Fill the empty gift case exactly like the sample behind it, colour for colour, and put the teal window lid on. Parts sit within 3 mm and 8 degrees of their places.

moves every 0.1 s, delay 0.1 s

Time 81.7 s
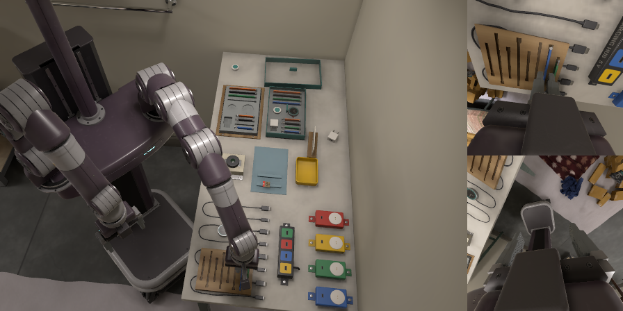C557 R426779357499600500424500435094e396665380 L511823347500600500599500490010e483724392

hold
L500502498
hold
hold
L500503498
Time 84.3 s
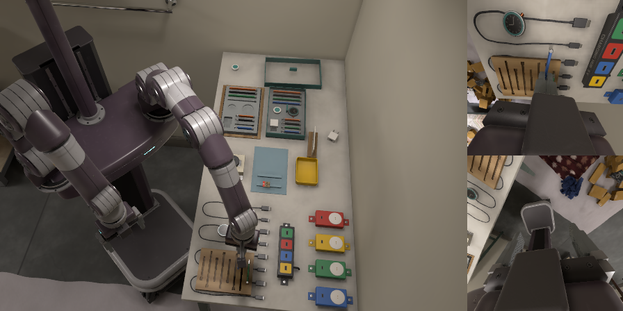C557 R426779357499600501424500435094e396665380 L511816363500600499597499475003e485708400

L500501560501515500500
L500500560501515500500
L500501560501515500500
L500501561501515500500
L500501560502515500500
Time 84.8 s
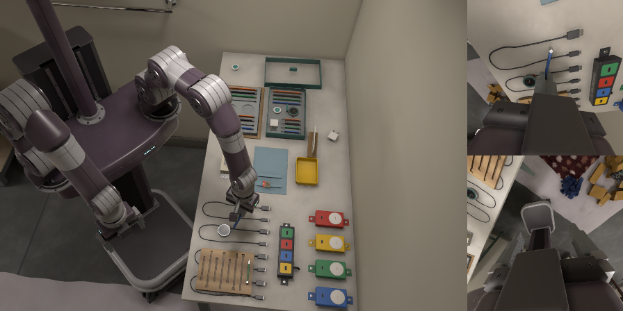C557 R426779357499600501424500435094e396665380 L512816399500600499584499446003e491695419

L500501560502516500500
L500501560501516500500
L500500560501515500500
L500500561502515500500
L500501560502515500500
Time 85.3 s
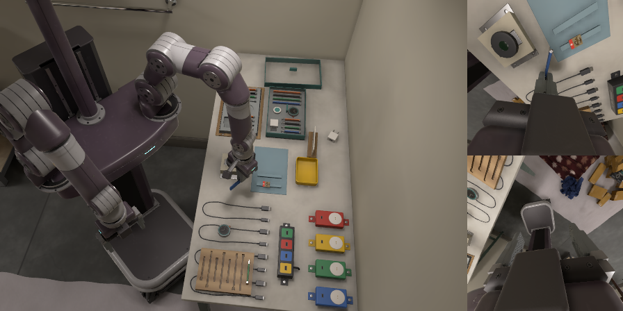C557 R426779357499600501424500435094e396665380 L512816432500600499566499425003e497691439

L500501560501515500500
L501501560501515500500
L501501560501515500500
L501500560501515500500
L502499561501515500500
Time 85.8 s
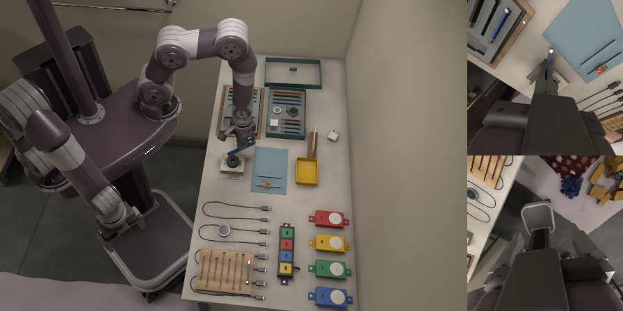C557 R426779357499600501424500435094e396665380 L512817465500600499542499409003e504690466

L502499561501516500500
L502500561501516500500
L503500561502515500500
L502500562502515500500
Re498500505 L501500561501515500500e453520521
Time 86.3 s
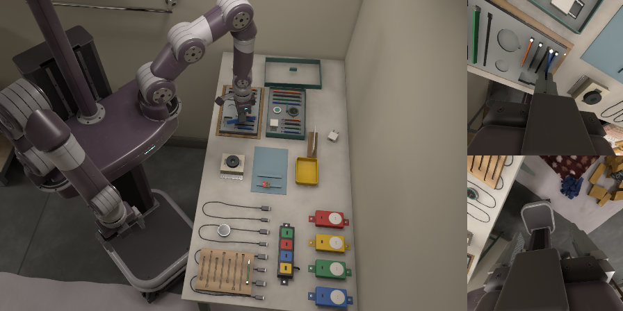C557 R426779357499600501424500435094e397665379 L513817498500600500515500401003e504690494

L502500558500515500500
L499498553498516500500
L499499544497515499500
L500509527500508499500
L502517512502503500500
